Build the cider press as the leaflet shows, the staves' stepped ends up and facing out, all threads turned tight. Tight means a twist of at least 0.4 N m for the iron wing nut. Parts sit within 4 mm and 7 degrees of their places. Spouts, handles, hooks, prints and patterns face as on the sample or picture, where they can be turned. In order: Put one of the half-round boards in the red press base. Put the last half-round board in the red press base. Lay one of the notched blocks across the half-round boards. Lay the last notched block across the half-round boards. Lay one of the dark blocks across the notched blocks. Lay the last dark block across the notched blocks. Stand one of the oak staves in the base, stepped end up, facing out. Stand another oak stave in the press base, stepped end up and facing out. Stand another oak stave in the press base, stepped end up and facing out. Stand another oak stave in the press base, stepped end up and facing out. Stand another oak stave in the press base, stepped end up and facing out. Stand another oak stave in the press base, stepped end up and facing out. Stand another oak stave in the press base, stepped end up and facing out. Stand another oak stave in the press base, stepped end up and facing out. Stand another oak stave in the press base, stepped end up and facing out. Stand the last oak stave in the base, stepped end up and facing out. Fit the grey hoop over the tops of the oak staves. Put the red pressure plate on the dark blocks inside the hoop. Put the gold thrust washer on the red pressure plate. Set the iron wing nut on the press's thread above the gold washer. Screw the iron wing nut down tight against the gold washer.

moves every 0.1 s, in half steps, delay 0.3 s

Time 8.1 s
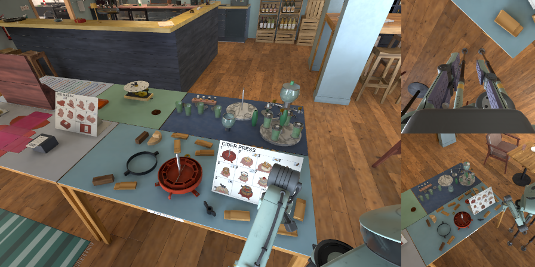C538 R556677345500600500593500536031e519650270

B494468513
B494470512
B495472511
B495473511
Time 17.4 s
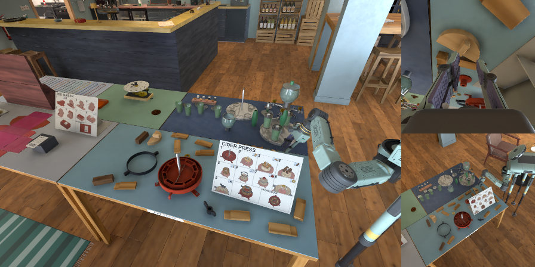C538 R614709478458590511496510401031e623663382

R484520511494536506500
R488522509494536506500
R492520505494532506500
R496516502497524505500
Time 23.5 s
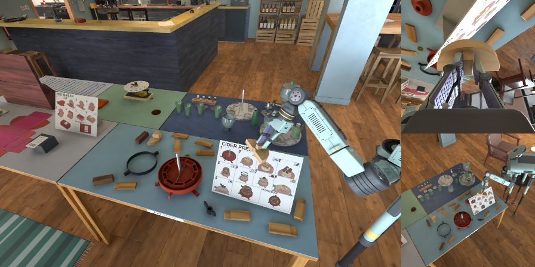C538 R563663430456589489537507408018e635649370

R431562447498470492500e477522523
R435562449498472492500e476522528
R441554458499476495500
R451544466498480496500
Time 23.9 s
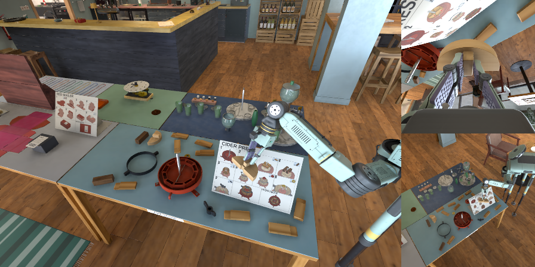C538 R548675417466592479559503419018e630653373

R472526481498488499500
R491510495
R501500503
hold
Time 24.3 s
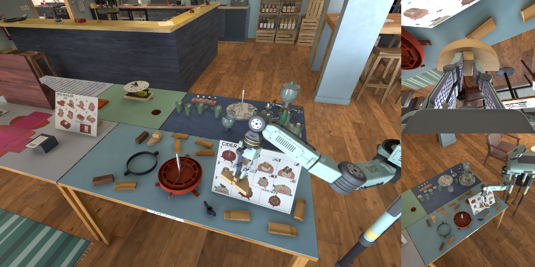C538 R538684409474593474570500429018e626657379

hold
B499501499
B498503498
B496505496
B494507494
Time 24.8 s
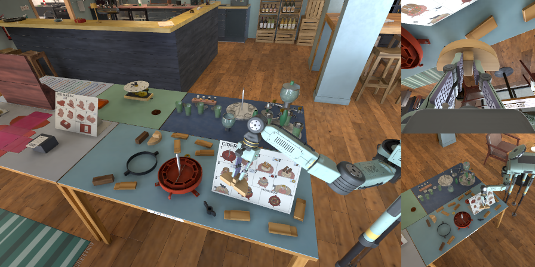C538 R538684409473593473570500429018e626657379

B492509492
B491512491
B490513490
B488515488
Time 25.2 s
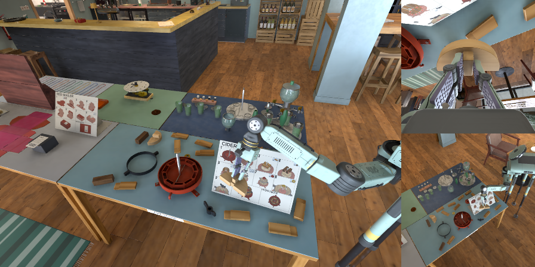C538 R537684409472592474569500428018e625657377

B486517485
B485519484
B483521483
B482523481
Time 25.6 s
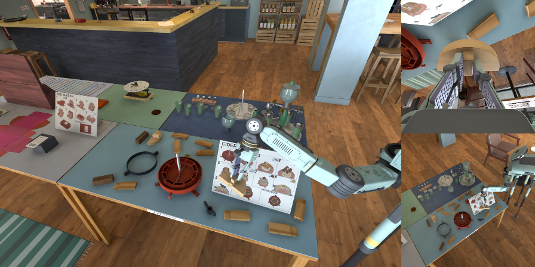C538 R536684409472592475567500425018e622657373

B481525480
B479527478
B478529477
B477530476
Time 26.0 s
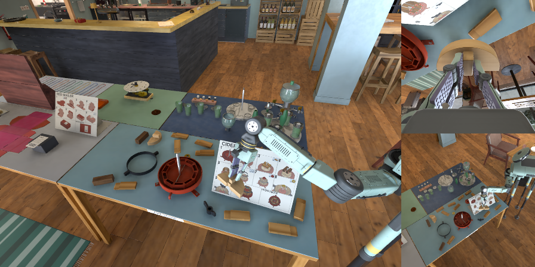C538 R533684408470592476562500422018e618657368

B475532474
B474533472
B474534472
B472537470
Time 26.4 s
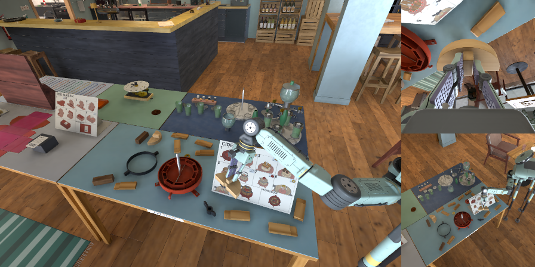C538 R530684408469592479557500418018e611657361

B471537470
B470539469
B469540468
B468542466
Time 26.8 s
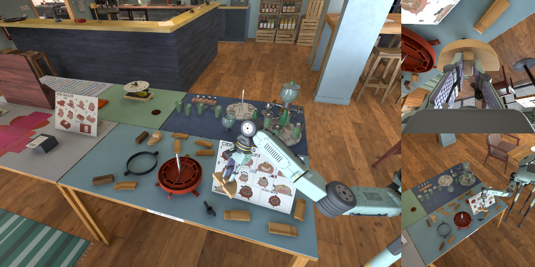C538 R526684407467592481549500413018e603657354

B468543465
B468543466
B466544464
B466544464
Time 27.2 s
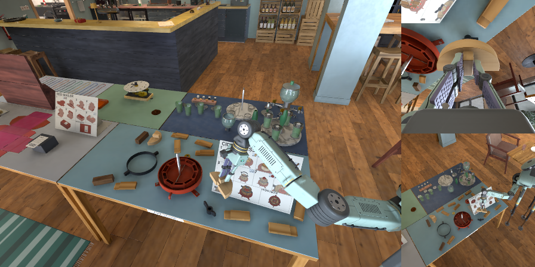C538 R522684407465593485540500408018e593657347

B466545464
B465546463
B465547462
B464548461
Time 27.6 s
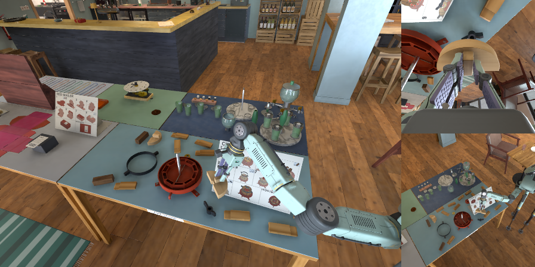C538 R517684408464592489530500405018e581657340

B464547462
B464547462
B464547462
B464547462
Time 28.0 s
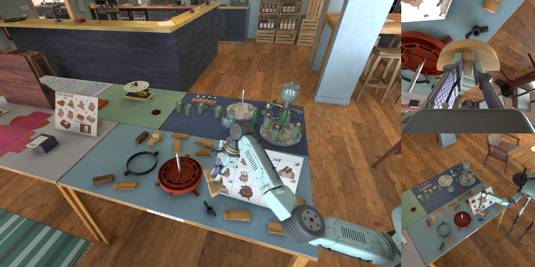C538 R513684409463592493519500402018e568657334

B464547462
B464548462
B465547462
B465546463
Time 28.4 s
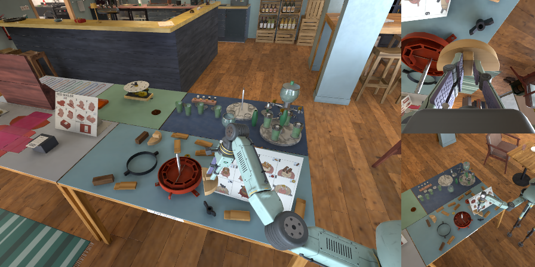C538 R508684410462592497507500400018e554657330

B465546462
B465546463
B466545464
B467544465
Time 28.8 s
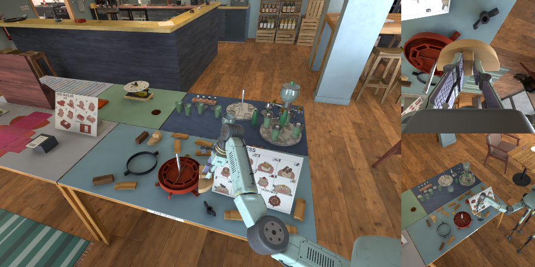C538 R503684413462592502496500400018e540657327

B467543465
B468542466
B468543465
B469541467
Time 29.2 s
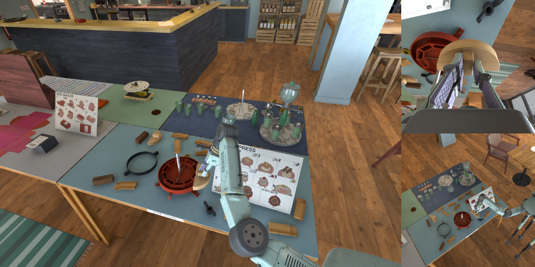C538 R499684415463593506485500401018e526657326

B469540468
B471537470
B471537469
B472536470
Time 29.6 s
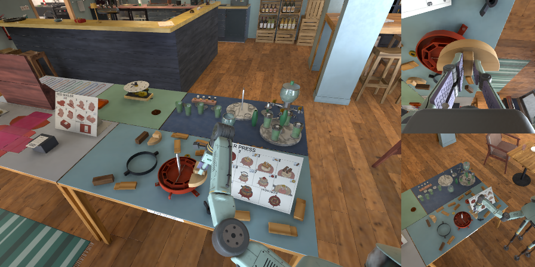C538 R496684418463593510474500403018e513657327

B473535472
B475533474
B476531475
B477529476
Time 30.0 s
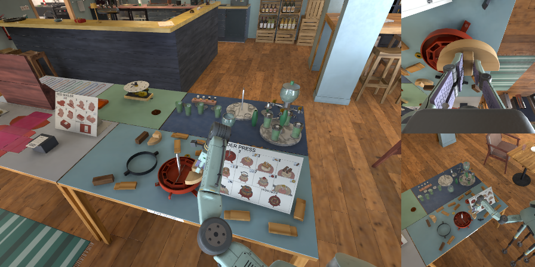C538 R493684421464592513466500406018e503657328

B479527478
B480526479
B481525480
B482522482
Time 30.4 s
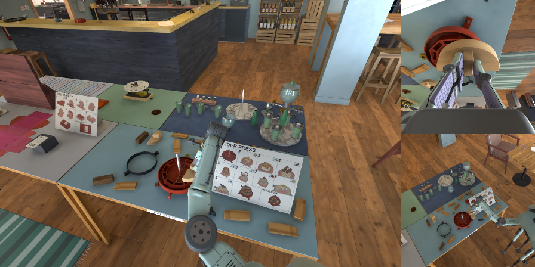C538 R491684423465593516459500409018e494657330

B484520483
B486518485
B487517486
B488515488
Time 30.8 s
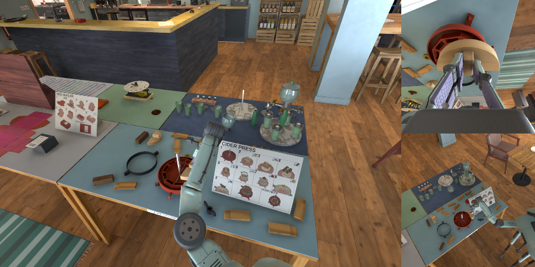C538 R489684425466593518454500411018e487657332

B490512490
B492510492
B494508493
B495506495
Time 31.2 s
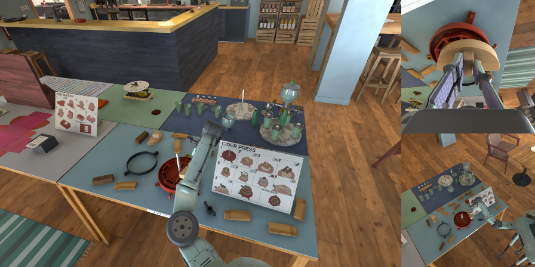C538 R488684427467593519450500413018e482657334

B496504497
B498502498
hold
hold
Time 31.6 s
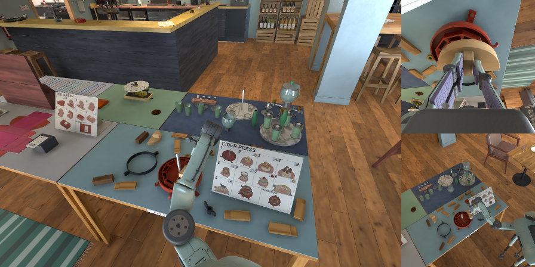C538 R488684428468593520448500414018e481657334

hold
hold
R492508516500494500500
R484522535500488500500
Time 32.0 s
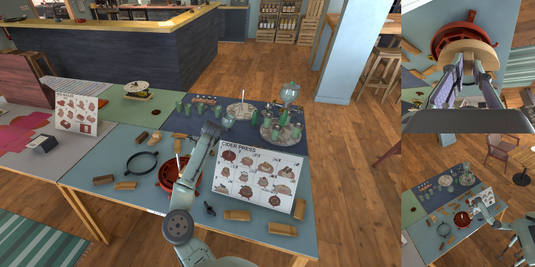C538 R488684428468593520448500414018e481657335

R477538549500484500500
R473552556502482501500
R473562554502480501500
R475568546502482501500
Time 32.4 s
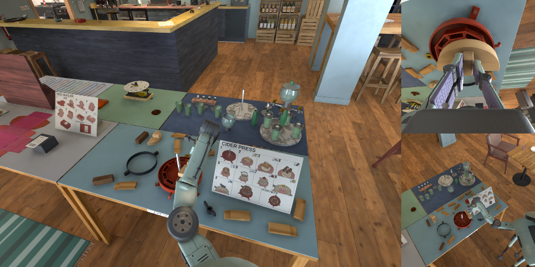C538 R485689434467593517455500411018e486660340

R478560533501486503500
R482550522501490503500
R489526510
R496508502502498501500
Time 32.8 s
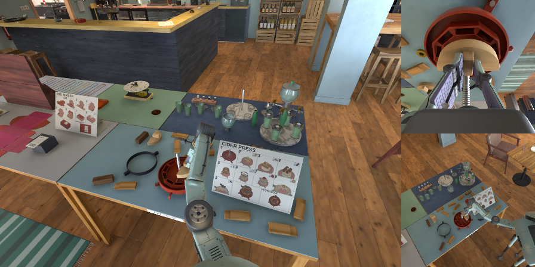C538 R479703444465593512467500406018e498666348

hold
hold
R495506501
R489512503
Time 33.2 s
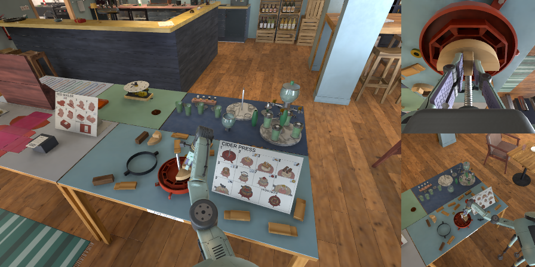C538 R478706445464592512469500405018e499668349

R492516502
R496514502
R499514502500500500500
R500516500
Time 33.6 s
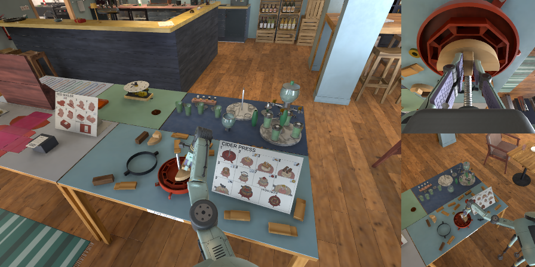C538 R476709445464592512470500405018e499669350

R503516499
R501514498
R501516498
R500520500
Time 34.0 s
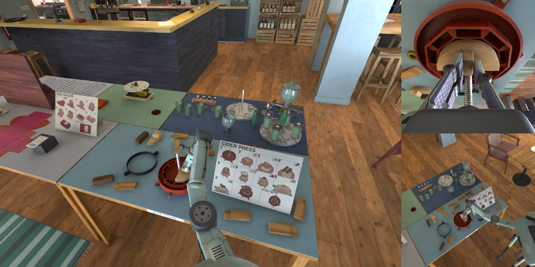C538 R476712446464592512470500405018e498671349

R500514500
hold
hold
R500502500500500500513
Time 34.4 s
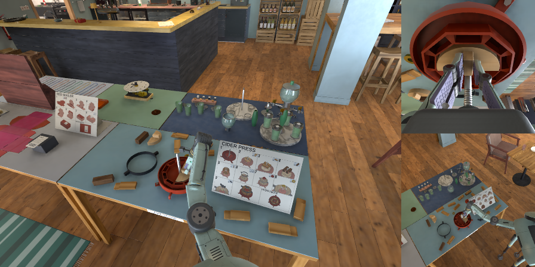C538 R476716446464593512470500405018e497673349

hold
hold
hold
R500496500
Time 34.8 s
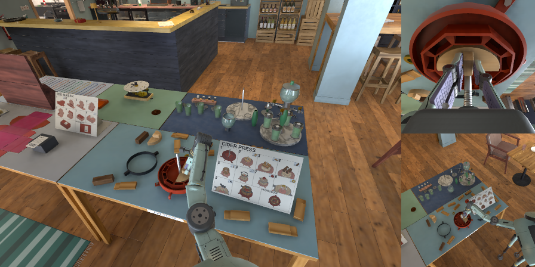C538 R476716445464593512470500405024e497674349

R503474499e508480502
R508450498500502500500e510468499
R528434491500506500500e499466490
R551430484502510501500e487462487
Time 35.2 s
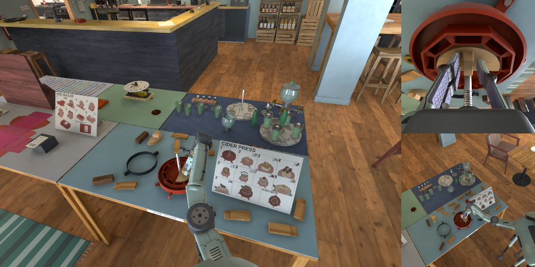C538 R477714445464593512470500405031e497672349

R566428488500512500500
R572428492498512499500
R579432496498512499500
R580436495498510499500
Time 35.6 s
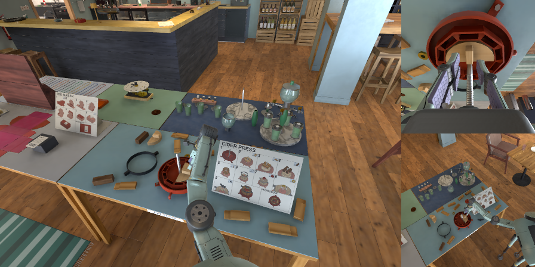C538 R486699443464592515463501407031e497664347

R580440492498510499500
R577442492500512500500
R564450494500510500500
R551462496498508499500
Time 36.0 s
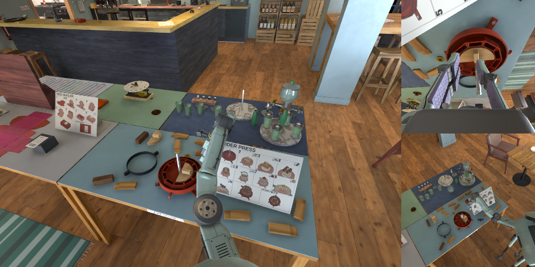C538 R504684442466593517456500410031e505657348

R530480497
R510494499
hold
hold
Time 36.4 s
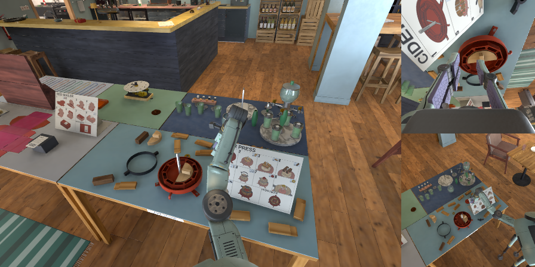C538 R515676441468593519450500413031e511653349

hold
B504503506
B511508515
B518514527
R498504503500500500500 B525519537
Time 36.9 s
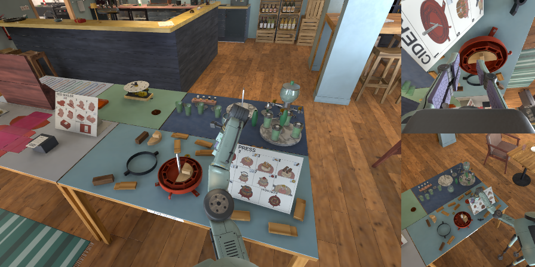C538 R515676441468593518450500413031e511653350

R497502501 B531525547
B536530555
B541534562
B544536567
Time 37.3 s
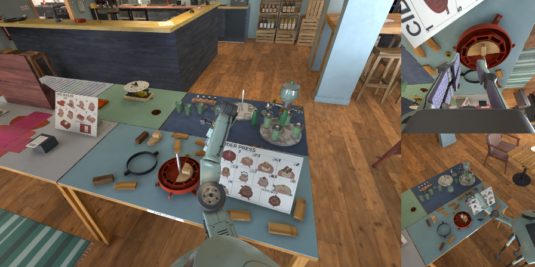C538 R497676453466593516458500409031e499653363

B547539573
B548541576
B548542575
B548541575
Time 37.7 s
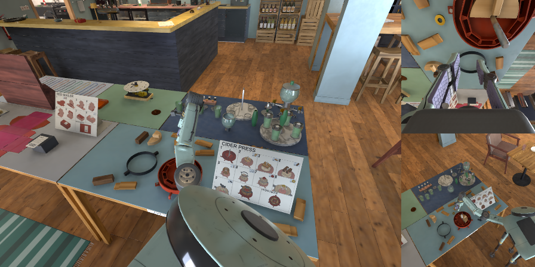C538 R457676473463593509477500403031e474653386

B547540574
B545538570
B541534562
R501496498 B537530556
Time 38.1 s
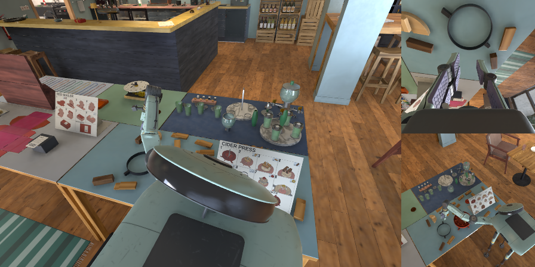C538 R404676485463593500500500400031e441653405

B531525548
B525520538
B519515530
B512509518
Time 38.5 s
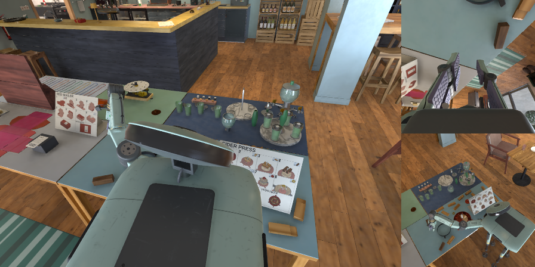C538 R360676487463593493518500402031e414653415

hold
hold
hold
hold
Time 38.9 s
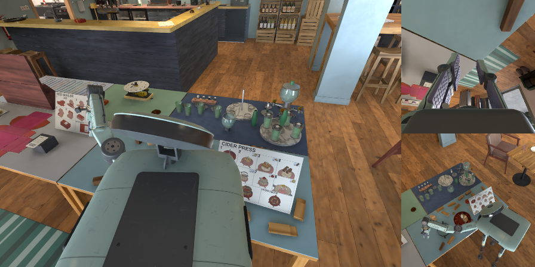C538 R342676485464593490526500403031e404653417

hold
hold
hold
R521510515500504500500
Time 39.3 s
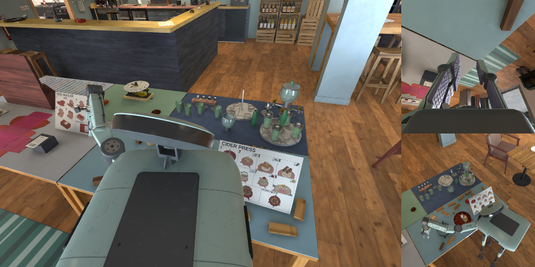C538 R343676485464593491525500403031e404653416

R543520533500508500500
R562528549500510500500
R570530554500512500500
R577534558500514500500
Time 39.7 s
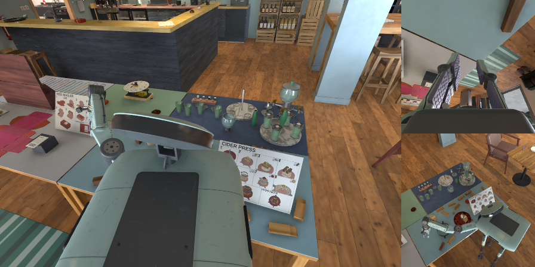C538 R347678488463593492522500403031e403654416

R577536558500514500500e507514523
R578536561501514498500e512510531
R577536558501512498500
R577536558501514498500
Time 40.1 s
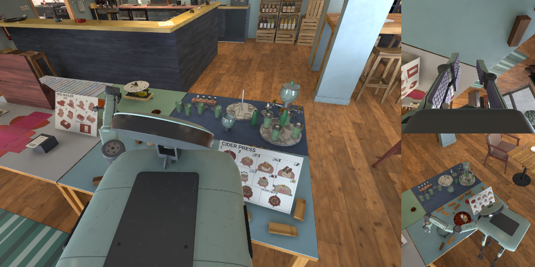C538 R363685501462592495513500401031e404658420

R575536557500514500500
R575538557500514500500
R577540558500514500500
R575540557501514498500
